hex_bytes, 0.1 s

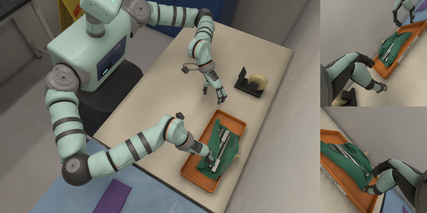R 136 795 283, 10 99 2, 91 -9 -40, 39, tips 13 14 105, 17 65 106, 4 65 106. L 207 781 526, 5 98 -18, -68 17 72, 62, tips 13 -2 105, 18 -77 105, 4 -77 106. Base. Camera 883, -1 85 52, 100 1 0

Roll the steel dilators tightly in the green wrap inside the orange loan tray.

85E89C8688587CC8857998008008008008008008008008008008008008008008003A7800800800800800800800800800800800800
